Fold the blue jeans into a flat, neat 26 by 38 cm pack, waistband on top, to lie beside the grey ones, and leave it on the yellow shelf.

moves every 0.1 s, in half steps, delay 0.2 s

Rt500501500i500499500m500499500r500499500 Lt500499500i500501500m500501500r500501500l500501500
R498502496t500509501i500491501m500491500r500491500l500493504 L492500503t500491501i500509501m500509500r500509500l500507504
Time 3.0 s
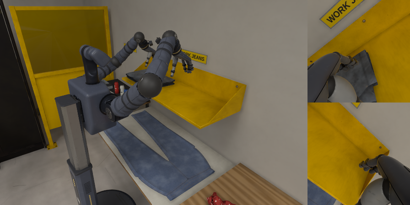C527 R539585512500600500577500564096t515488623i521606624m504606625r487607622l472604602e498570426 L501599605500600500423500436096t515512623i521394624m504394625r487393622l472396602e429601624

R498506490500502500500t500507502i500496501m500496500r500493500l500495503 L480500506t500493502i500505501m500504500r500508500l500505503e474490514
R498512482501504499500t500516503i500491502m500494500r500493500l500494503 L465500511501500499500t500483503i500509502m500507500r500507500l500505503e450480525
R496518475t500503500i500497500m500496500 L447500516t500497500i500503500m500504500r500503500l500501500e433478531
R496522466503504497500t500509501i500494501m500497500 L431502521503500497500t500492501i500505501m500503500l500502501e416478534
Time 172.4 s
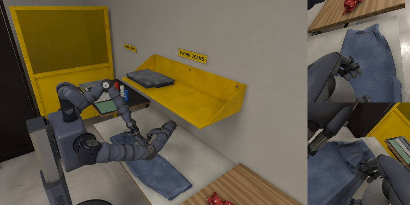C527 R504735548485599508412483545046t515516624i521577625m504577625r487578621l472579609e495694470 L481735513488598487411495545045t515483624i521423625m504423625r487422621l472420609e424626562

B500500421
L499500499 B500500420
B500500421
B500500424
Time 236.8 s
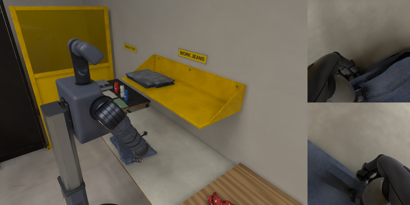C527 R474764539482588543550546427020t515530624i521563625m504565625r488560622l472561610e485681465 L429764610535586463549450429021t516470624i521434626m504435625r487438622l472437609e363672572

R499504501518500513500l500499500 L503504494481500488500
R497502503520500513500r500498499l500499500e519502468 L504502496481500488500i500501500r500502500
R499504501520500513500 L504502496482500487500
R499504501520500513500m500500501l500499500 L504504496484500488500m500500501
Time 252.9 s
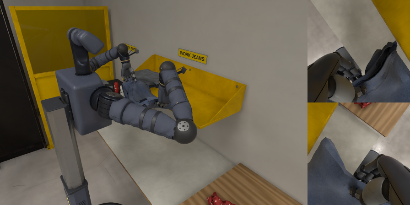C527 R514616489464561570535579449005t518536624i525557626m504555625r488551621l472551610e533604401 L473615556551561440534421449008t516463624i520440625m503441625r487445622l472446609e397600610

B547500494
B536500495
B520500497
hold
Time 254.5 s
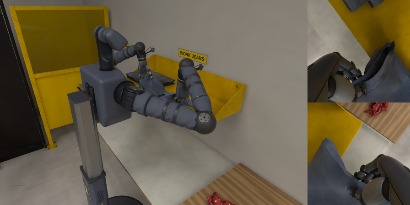C527 R536616504465561571533579448005t518536624i525557626m504555625r488551621l472551610e553604415 L498616572550561438533421448008t516463624i520440625m503441625r487445622l472446609e422600626

hold
hold
hold
hold
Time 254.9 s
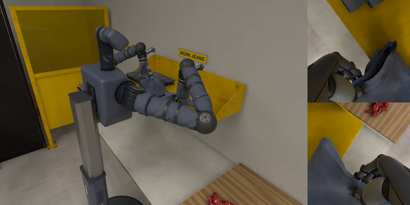C527 R537617505465561571533579448005t518536624i525557626m504555625r488551621l472551610e553605415 L499617572549561438533421448008t516463624i520440625m503441625r487445622l472446609e422600626

R506498503 L503498506
R512498508e502490504 L510498510
R518498513e505490507 L515498514
R522496518e508494512 L516498518
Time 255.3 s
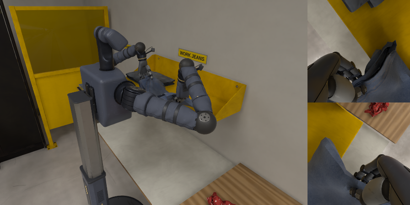C527 R537617505465561571533579448005t518536624i525557626m504555625r488551621l472551610e553605415 L498616572550561438533421448008t516463624i520440625m503441625r487445622l472446609e422600626

R529496522500498500500 L522498520500498500500
R535496527 L528498526
R541498532e512492525 L535498530
R547498535501500499500e511486524 L540498534501498499500
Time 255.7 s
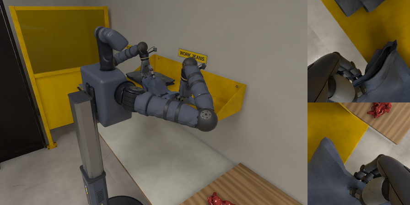C527 R543616509464561570533579448005t518536624i525557626m504555625r488551621l472551610e555604420 L504616576550561438533421449008t516463624i520440625m503441625r487445622l472446609e425600625

R548496536 L542498537501496499500
R548496536501498499500 L541498535
R549496535 L542496534
R549498535 L545496534
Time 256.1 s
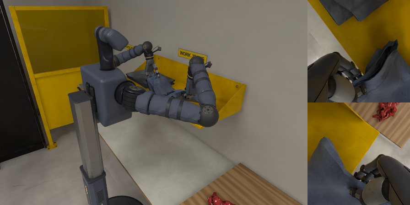C527 R553616517463561570534579449005t518536624i525557626m504555625r488551621l472551610e558603427 L513617584551561439534421449008t516463624i520440625m503441625r487445622l472446609e430600625

R549498535 L547498535501498499500
R551498533 L545498534
R549500532 L545498534
R549502532 L548502534
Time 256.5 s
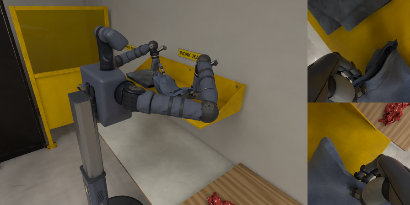C527 R564616525463561570534579449005t518536624i525557626m504555625r488551621l472551610e561603436 L523617591551562440534421449008t516463624i520440625m503441625r487445622l472446609e437599623

R549504532 L548504534
R548504531 L548504534
R545504528501500499500 L542504531
R538504524 L535504527
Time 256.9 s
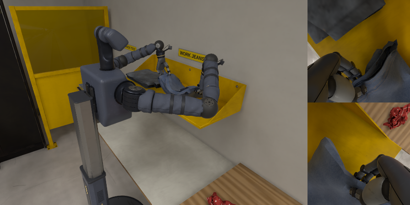C527 R575618533463561570534579449005t518536624i525557626m504555625r488551621l472551610e562603445 L534618599551562440535421449008t516463624i520440625m503441625r487445622l472446609e445598620

R529504519 L529502522
R523502513 L525500517
R517500511 L516500512
R512498508 L510500510
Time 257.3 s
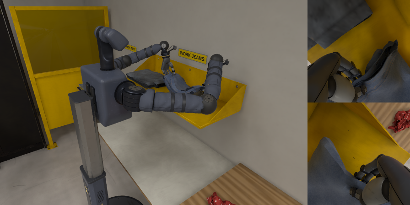C527 R583619538462561570535579450005t518536624i525557626m504555625r488551621l472551610e563602450 L541619604551561440534421449008t516463624i520440625m503441625r487445622l472446609e450598617

R506498503
hold
hold
hold
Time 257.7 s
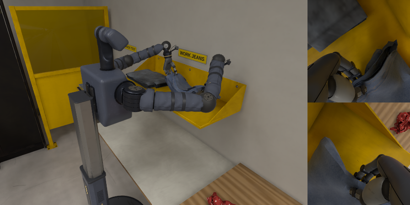C527 R586620540462561570535579450005t518536624i525557626m504555625r488551621l472551610e563602453 L545620606551561440534421449008t516463624i520440625m503441625r487445622l472446609e453597616

hold
hold
hold
hold
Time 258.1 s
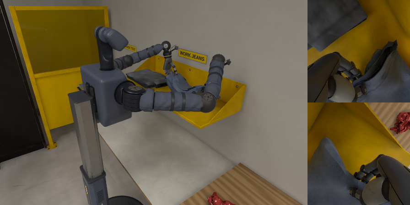C527 R586620540463561570535579450005t518536624i525557626m504555625r488551621l472551610e563602453 L545619606551561440534421449008t516463624i520440625m503441625r487445622l472446609e453597616

R497500497 L497500500
R497504497 L497504500
R499510499499500499500 L497510500
R499514499 L497514500
R499518499 L497518500
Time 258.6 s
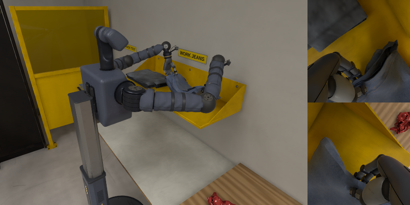C527 R586621540463561570535579450005t518536624i525557626m504555625r488551621l472551610e563602452 L545621606551561440534421449008t516463624i520440625m503441625r487445622l472446609e453598616

R500522497e500504492 L497520500501498501500e493506505
R498524496499500499500 L497522500e494502503
R498522496 L497522500
R497522497 L496522499
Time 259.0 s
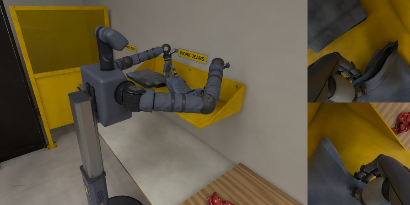C527 R586626540463562569535578449005t518536624i525557626m504555625r488551621l472551610e562604451 L545626606551562441535422448008t516463624i520440625m503441625r487445622l472446609e452600617

R499522499499500499500 L496524499501500501500
R497524497497500497500 L496524499503500503500
R496524496 L494522497
R493522493497502497500 L493522496503500500500
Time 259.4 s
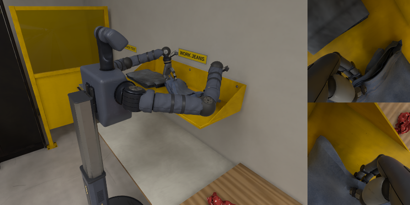C527 R586631540463563568536577448005t518536624i525557626m504555625r488551621l472551610e562606451 L544631606551563441536423448008t516463624i520440625m503441625r487445622l472446609e451602617

R491522492 L491524495504500501500
R490522493499500499500 L490522493503500503500
R490522493497500497500 L490522493
R490522493 L488522495503500503500
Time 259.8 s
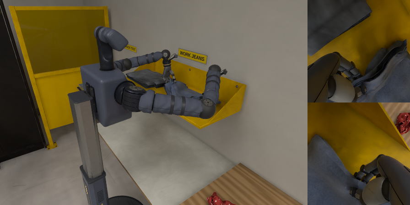C527 R584637538465565568537576446005t518536624i525557626m504555625r488552621l472551610e562609448 L543637605550565443537425446008t516463624i520441625m503441625r487445622l472446609e450605617

R490522493496500499500 L488522495
R490522493496498499500 L490522493503500503500
R490522490497498497500 L488522492503500503500
R488522489497500497500 L487522493503500503500i500517494
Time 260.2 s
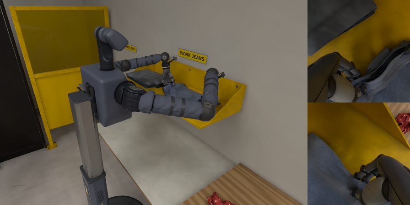C527 R583641537466567566538574444005t518536624i525557626m503556625r488552621l472551610e562610447 L541641604549567444538426445007t515463624i520441625m503441626r487445622l472446609e448606618

R487520491496500499500 L487520493503500503500
R490516493496500499500 L487518493503500503500
R491514495 L488516495t503472487i500518493m501510496
R493512496499500499500 L493512496501500501500
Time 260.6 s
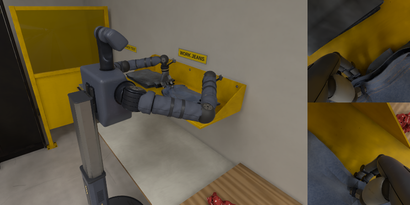C527 R580646535467569564539572443005t518536624i525557626m503556625r488552621l472551610e561612445 L538646603548569446539428443007t515463624i520441626m503441626r487445622l472446609e446608619

R496508496 L496508496
R497504497 Lr500503499
Lt503471487
hold
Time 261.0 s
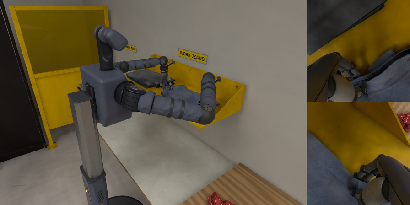C527 R579648534468570563540571442005t518536624i525557626m503556625r488552621l473552610e561613444 L536648603548570447540429442007t516463624i521441626m504441626r487445622l472446609e445610619

hold
hold
Ll500501500
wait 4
R499502501499500499500r500497499 L499502499501500501500t503472487l500499500
R500502503496500496500t500520492i496489495m501499498r500503500l499506500 L499500499506500503500t501482492i499510496m501504497r500496500l499494501
R500498500491500495500t498499499i497504499m501510500r500514501l498515501 L499496501509500505500t500502499i500496499m500493499r500489500l499486501
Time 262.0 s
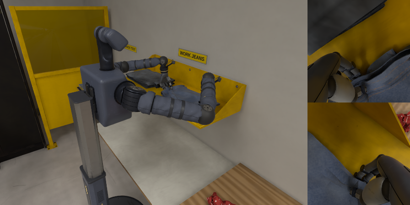C527 R579648534468570563540571442005t518536624i525557626m503556625r488552621l473552610e561613444 L536648603547570447540429442007t516463624i521441626m504441626r487446622l472447609e445610619

R501496499490500493500t497484500i497515499m500514500r500518500l500522500 L499494501510500507500t499516501i500487500m500489499r501485500l500483500
R503494497488500492500t498481500i498514499m500514500r501514499l500514500 L497496503512500508500t499519501i500486500m500487500r501484499l501485499
R501494496485500489500t498482500i498515499m500510500r500509499l501507499 L496496504515500511500t499518501i500488500m500490500r500491500l501490499
R504494493483500489500t500494500i500506500r500506500l501505499 L496494507515500511500t499508500i500496500m500496500r500495500
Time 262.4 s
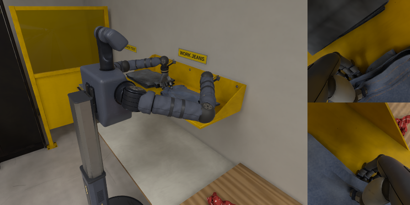C527 R580648534471575559543565438024t515528624i522566626m504567625r487567622l472570610e561612446 L536648603544575452543435437024t516471624i521432626m504432625r488433622l471431610e446608619

R504496493484500491500i500501500 L496494507515500511500t500501500r500498500
R505496494487500491500t500502500 L496496507513500509500t500498500
R505496491488500492500t500502500e502486507 L493498507512500508500i500501500
R505494491493500493500m500499500e501488501 L492496509509500505500
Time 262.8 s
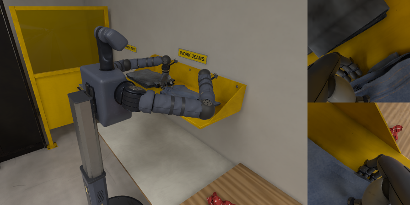C527 R581647532477584549548553430042t515518624i521575625m504575625r487574622l473576609e562609450 L535647605537584461548447430042t515482624i521425626m504426625r488426622l472424609e450605617

R505494491496500496500e501490499 L492496512507500504500t500499500
R505492488494500497500 L491494513
R508486488 L492486512503500503500e494486503
R508480488497500497500e501480496 L490478510503500503500e496480504
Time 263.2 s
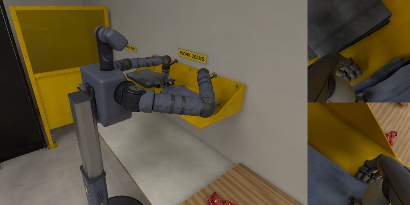C527 R582646530480587545550548428040t515520624i521574625m504574625r487574622l473577609e562607450 L533646608535587466549452428040t515481624i521426626m504426625r488425622l472424609e451604617

R508472488497500497500e503464494 L492470509504500504500
R505462491496500496500e503456497 L493462507504500504500
R504456493e503456500 L495456506504500501500e501468499
R501456496496500499500e500456500 L496458504504500501500e499454499
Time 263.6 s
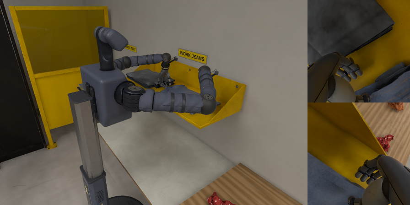C527 R584641528482589543550546427040t515520624i521574625m504574625r487574622l473577609e562602449 L531641610533589468550455426040t515481624i521426626m504426625r488425622l472424609e450600617

R501460496496500499500e499456504 L496462504503500503500e503450497
R500472497e497468503 L497472503e503464497
R500480500499500499500e499478501 L500480500e500476497
Re499486501 L501490499
